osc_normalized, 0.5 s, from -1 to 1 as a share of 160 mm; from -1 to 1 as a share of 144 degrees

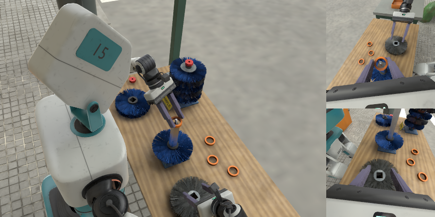R 378 -201 101, 0 71 -70, 100 0 0, 75. L 414 43 248, 27 -58 -77, -91 -42 0, 50. Base. Camera 15 -522 1078, 34 58 -74, 89 -45 6

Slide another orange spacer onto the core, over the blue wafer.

[0.000, 0.000, 0.000, 0.000, 0.000, 0.000, -0.17, -0.001, -0.001, -0.161, 0.000, 0.000, 0.000, 0.38, 0.000, 0.000, 0.000]
